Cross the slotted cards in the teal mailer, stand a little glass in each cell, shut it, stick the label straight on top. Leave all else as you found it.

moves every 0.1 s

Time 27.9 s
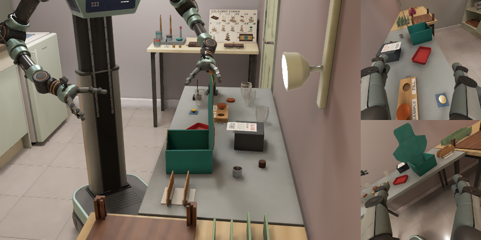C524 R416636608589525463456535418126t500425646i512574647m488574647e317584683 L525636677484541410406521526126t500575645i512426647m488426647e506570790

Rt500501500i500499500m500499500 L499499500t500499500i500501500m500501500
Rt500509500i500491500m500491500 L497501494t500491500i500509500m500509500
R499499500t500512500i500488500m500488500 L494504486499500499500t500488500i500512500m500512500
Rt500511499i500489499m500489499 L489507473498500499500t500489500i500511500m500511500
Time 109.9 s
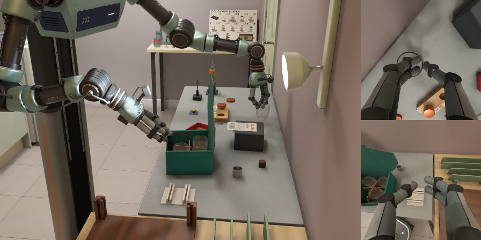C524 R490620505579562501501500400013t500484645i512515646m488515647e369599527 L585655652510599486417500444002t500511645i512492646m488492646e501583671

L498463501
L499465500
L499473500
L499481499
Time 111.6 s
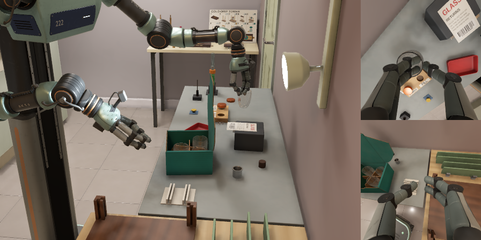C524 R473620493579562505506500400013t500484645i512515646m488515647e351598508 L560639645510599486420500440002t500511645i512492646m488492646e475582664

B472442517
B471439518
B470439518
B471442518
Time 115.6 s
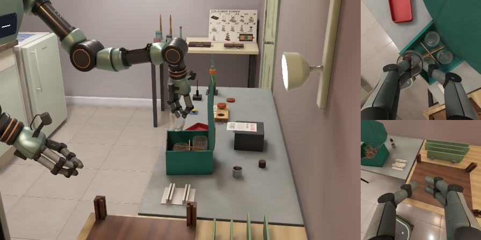C524 R437620461577562515519500402013t500484645i512515646m488515647e313599462 L501633573507598517571507430002t500511645i512492646m488492646e421584586

hold
hold
hold
L499500501
L499500502
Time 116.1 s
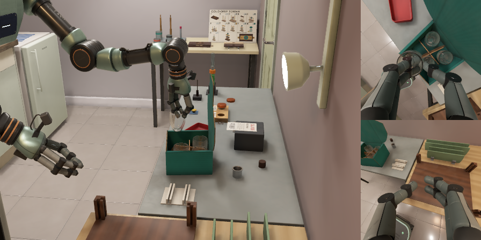C524 R437620461577562515519500402013t500484645i512515646m488515647e313599462 L501633573507598517571507430002t500511645i512492646m488492646e421584587

hold
hold
hold
L500504502500496500500
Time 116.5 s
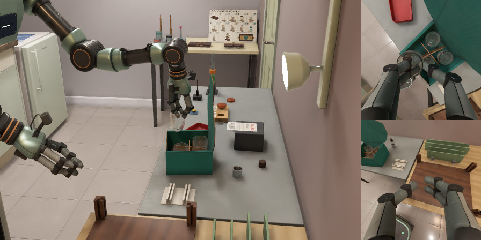C524 R437620461577562515519500402013t500484645i512515646m488515647e313599462 L501634574507598517572507431002t500511645i512492646m488492646e421584587

L501511503500492500500
L503520504500489500500
L503527505500489500500
L502531504500493500500
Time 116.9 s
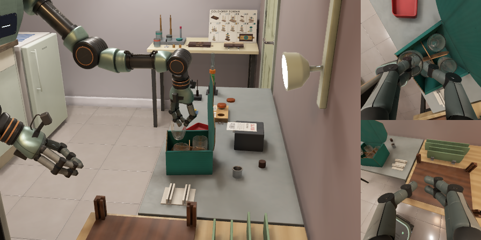C524 R437620461577562515519500402013t500484645i512515646m488515647e313599462 L503644575504598518581507442002t500511645i512492646m488492646e423581587

L500533502
L499529500
L498522500
L499516500
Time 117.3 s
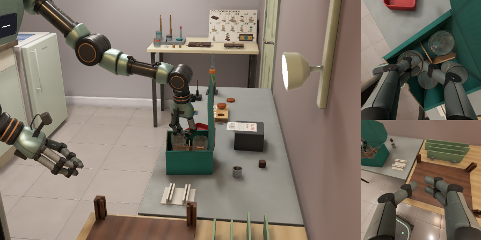C524 R437620461577562515519500402013t500484645i512515646m488515647e313599462 L503656576504598518582508443002t500511645i512492646m488492646e426579586

L499511500
L499510500
L499509501
hold
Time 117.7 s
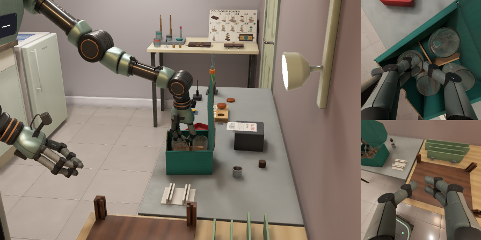C524 R437620461577562515519500402013t500484645i512515646m488515647e313599462 L503661575504598518582508443002t500511645i512492646m488492646e429575585

L498500501
hold
hold
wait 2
Rt500491500i500509500m500509500 Lt500493497i500506498m500506498
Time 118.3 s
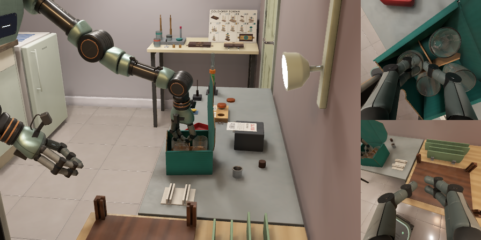C524 R437620461577562515519500402013t500484645i512515646m488515647e313599462 L503661575504598518582507443002t500511645i512492646m488492646e429575585

Rt500487500i500513500m500513500 Lt500499500i500501500m500501500
Lt500502500i500499500m500499500
Lt500503500i500497500m500497500
L499499501i500497499m500497499
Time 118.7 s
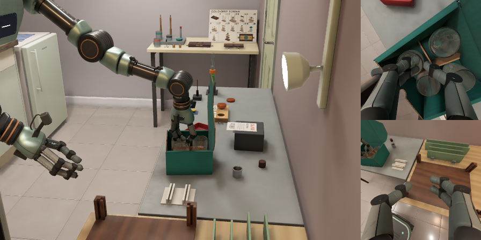C524 R437620461577562515519500402038t500472645i512527646m488527647e313599462 L503661575504598518582507443006t500514645i512490647m488490647e429575585

Rt500499500 Lt500502500
Lt500500499i500498500
Lt500499500i500497500m500498500
hold
Lt500500501
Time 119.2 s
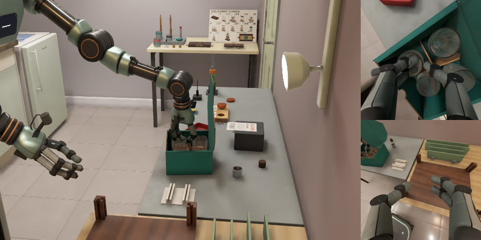C524 R437620461577562515519500402039t500471645i512528646m488528647e313599462 L503661575504598518582507443010t500514645i512486646m488487646e429575585

L498494501t500501500m500499500
R501498502499498500500 L498486501t500501500
R503497503498497500500 L498477501t500501500
R505496503497496500500 L498468501500501500500
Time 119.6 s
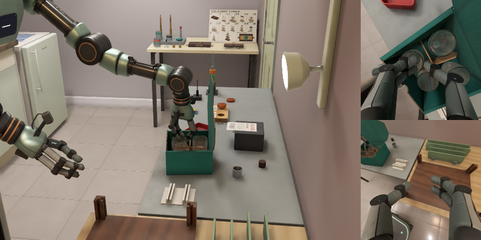C524 R438619462577562516521499402039t500471645i512528646m488528647e315599462 L503655575504598518582507443012t500515645i512486646m488486646e426579586

R507496503496494500500 L496465497497508500500
R509496504495492500500 L493466492493519500500
R510495505494491500500 L489471488490529500500
R511494506494490500500 L488474485488536500500
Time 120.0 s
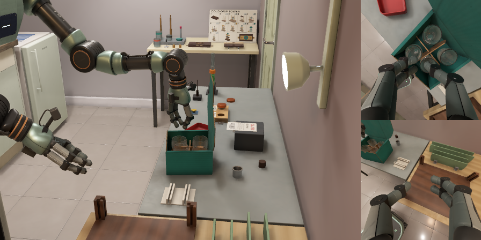C524 R442618463575563520532492405039t500471645i512528646m488528647e321601464 L500641572508599508564501424012t500515645i512486646m488486646e419586590

R513494507494488499500 L487477484487539499500
R515493507494487498500 L487479484487540496500
R517492507493485498500 L488480484487540493500
R518492508493483497500 L488479483488540490500
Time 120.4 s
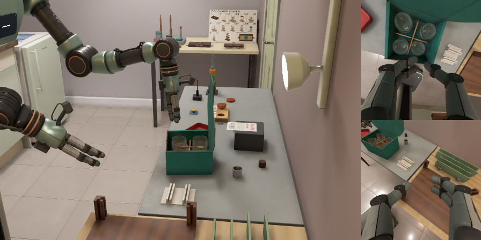C524 R448615466572564528549482415039t500471645i512528646m488528647e332602465 L495632564511598483510482402012t500515645i512486646m488486646e414591595

R518492508493482496500 L488479484489539488500
R517492508493482495500 L487480484490538486500
R517492508493482493500 L487480485490537484500
R517493507494482492500 L488480485490537482500
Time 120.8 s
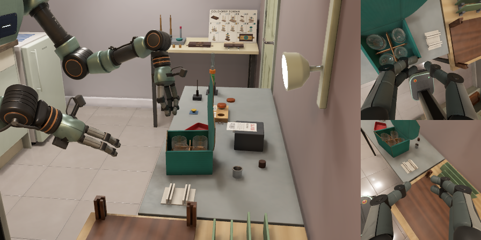C524 R456612470567562541568469434039t500471645i512528646m488528647e344601465 L490623556515591461451472418012t500515645i512486646m488486646e409595601

R517493507495482492500 L488480484490537480500
R516493507495483492500 L488481485491535479500
R516493507495484491500 L489480484491534477500
R514494506496486491500 L489481484491533476500
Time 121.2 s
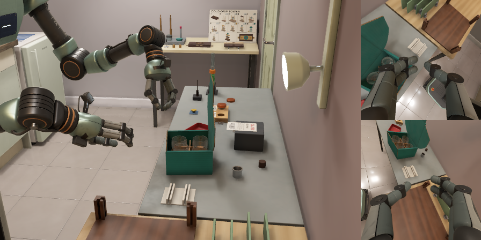C524 R464610474562557553578456456039t500471645i512528646m488528647e354599464 L486615548516579440409487460012t500515645i512486646m488486646e405596605

R511495505497487492500 L488481485491532474500
R510495504497488493500 L488481485491532472500
R509495504498490493500 L488481484491530472500
R507496504498492494500 L489482485491528472500
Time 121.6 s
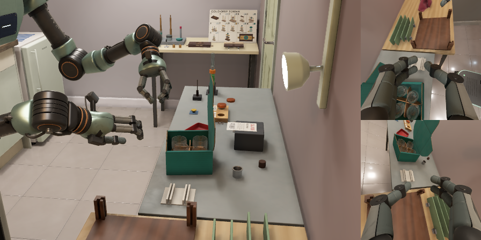C524 R469608476558553562579445472039t500471645i512528646m488528647e361596464 L481606541513564424403524505012t500515645i512486646m488486646e403597608

R505497503498493495500 L491484487491524474500
R505497502499494496500 L492487489493520478500
R503498502499496497500 L493490492495514483500
R502498502499497497500 L495493494496509488500
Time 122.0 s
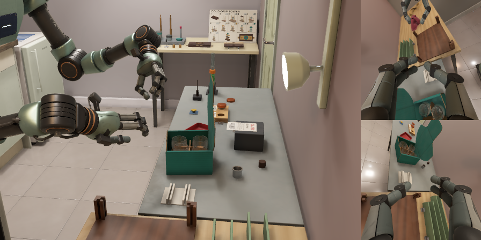C524 R472607477556551566578440481039t500471645i512528646m488528647e365595464 L478600536508552415422556527012t500515645i512486646m488486646e402598608

R501498501 L497495497497506493500
hold
hold
hold
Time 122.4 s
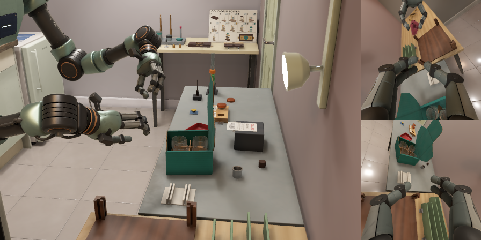C524 R472607477555550567577439482039t500471645i512528646m488528647e366594464 L477599535506550413427561530012t500515645i512486646m488486646e402598608

B503502504
B512508515
L500500501 B524516529
B535524543
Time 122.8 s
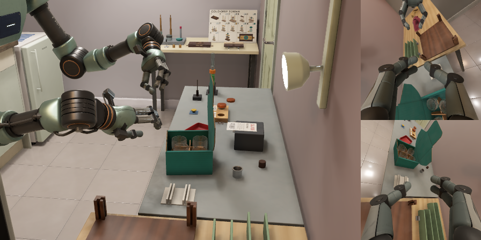C524 R482606487552549570578438486039t500471645i512528646m488528647e375594467 L484598545512550414425562525012t500515645i512486646m488486646e405598613

B543530554
R505501505 B547533559
B546533558
B542530553
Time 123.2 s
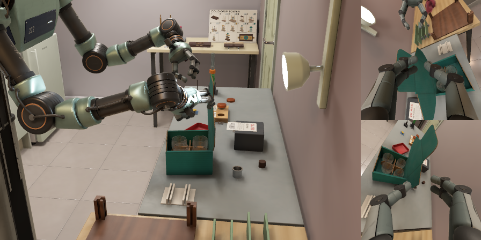C524 R517607524538550578579439501039t500471645i512528646m488528647e412594484 L509600582526550417421561512012t500515645i512486646m488486646e416598633

B535525545
B524517532
B512509517
hold
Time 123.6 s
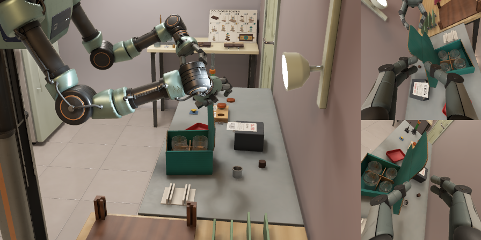C524 R528607543532551580579439507039t500471645i512528646m488528647e431595496 L515600600533549420421561505012t500515645i512486646m488486646e420598645

hold
hold
hold
hold
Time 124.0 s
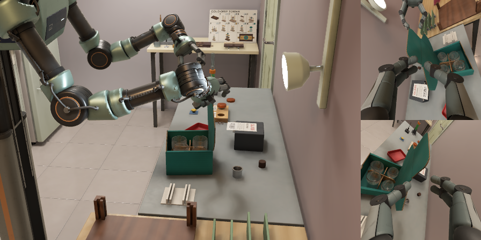C524 R527606541532550581579439507039t500471645i512528646m488528647e430594496 L514599598533550420421561506012t500515645i512486646m488486646e420598645

hold
hold
hold
hold
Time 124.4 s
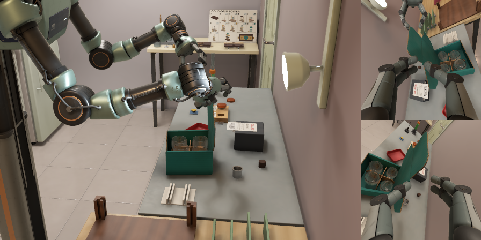C524 R528607542532550580579439507039t500471645i512528646m488528647e431594496 L515599598533550420421561505012t500515645i512486646m488486646e420598645

L499499499t500501500i500499500m500499500
L507500499t500510500i500490500m500490500
L515502499t500514500i500486500m500486500
L521509500
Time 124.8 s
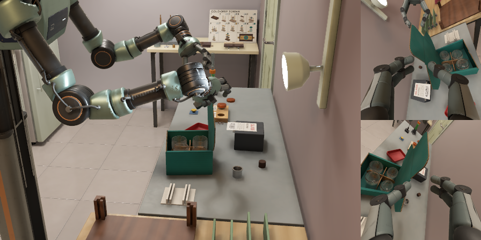C524 R528607542532550580579439507039t500471645i512528646m488528647e431594496 L519600598533550420421561505032t500526645i512476646m488476646e423597644

L524516500t500506500i500494500
L520515498
L512510496
L505504497501500499500
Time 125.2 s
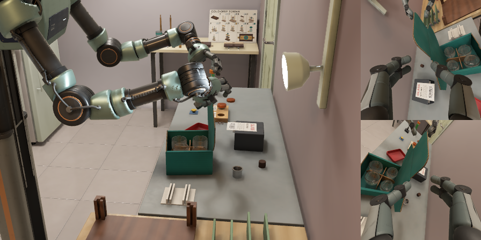C524 R528607542532550580579439507039t500471645i512528646m488528647e431594496 L527607597533550420421561506040t500529645i512472646m488472646e429594641

hold
hold
hold
R499500512500499499500 L499501488
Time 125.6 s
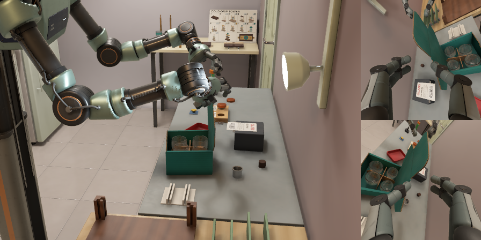C524 R527607542532550580579439507039t500471645i512528646m488528647e431594496 L527607597533550420421561506040t500529645i512472646m488472646e430594640

R500502524499498498500 L500502476501501498500
R503503529498496494500 L502503469502503495500
R507503528496493489500 L505503470503505490500
R512503520494489480500 L511502479506510481500
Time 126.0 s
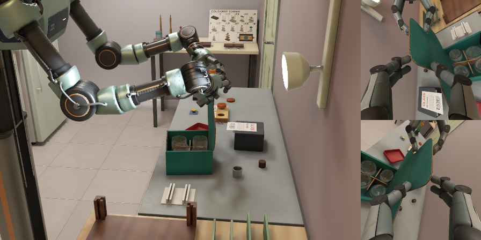C524 R530608554531549581569430516039t500471645i512528646m488528647e432595505 L529608584534549420429570513040t500529645i512472646m488472646e430595630

R515503511492486471500 L515503489509514472500
R508507505493487466500 L509507495508514466500
R497510502495488465500 L499510498506512465500
R489512501494489464500 L490512499506511464500
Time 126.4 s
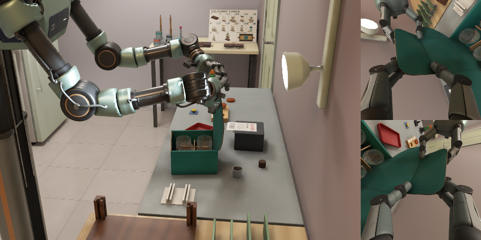C524 R533611556538539584523408533040t500472645i512530647m488528647e432595507 L532611582540540418475591532040t500529645i512471646m488472646e430595629

R486512501493490464500 L486513499507510464500
R487515502491492465500t500499500i500497500 L487515498509509464500i500502500
R489516502490493467500i500496500 L489516498510507467500
R492513501492495475500 L492513499508505475500i500504500
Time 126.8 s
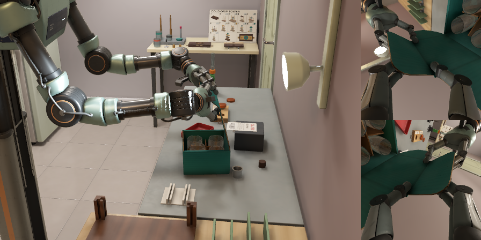C524 R528617557545529584473415544041t500471645i512530647m488528647e422600507 L527617581547529417525586544041t500529645i512470647m488472646e421599628

R495509501495497485500i500496500 L494508499505503484500
R497502500500499498500i500496499 L497502500501500498500i500504500
R499495499504502510500 L499495501497498511500
R501489499507505523500 L501489501493495523500i500503500
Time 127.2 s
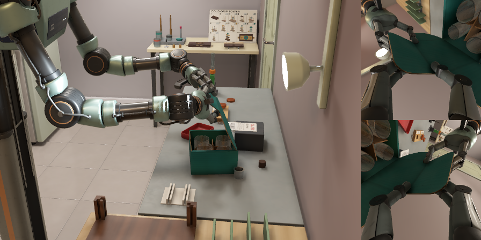C524 R527618557545529584477413543040t500470645i512528646m488528647e421600507 L527617581547530417522587544040t500530646i512472647m488472646e419600628

R501486498509508532500i500497500 L501487502490492531500
R497488495507511536500 L497488505491489536500
R493491492504513538500i500500501 L493490508495487538500
R493494487501515539500i500502500 L493494513499485538500i500499499
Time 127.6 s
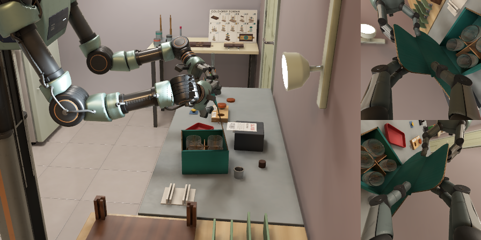C524 R526614554539545580533412534040t500470645i512526647m488528647e424599507 L526614584541545421466588533040t500530646i512474647m488472646e422599629

R496498481499516538500 L495498518501484538500
R502502475498516539500 L501502525501484539500
R506505471497516539500 L506505530502484539500i500499500
R507510467497516540500 L507510535502484540500
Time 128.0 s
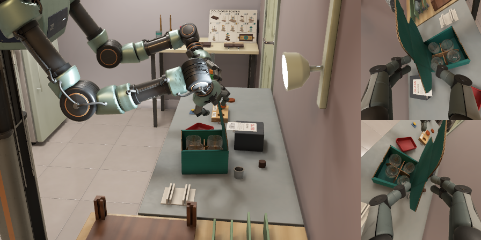C524 R527616543524567570582448522040t500470645i512528646m488528647e433594503 L526616595526567431417552520040t500530646i512472646m488472646e431594633

R505514466497516538500 L505514535502484538500
R503515467497515536500 L502515533502485536500
R502513470498513532500 L501513529502487532500
R501509478498510522500 L500509521501490523500
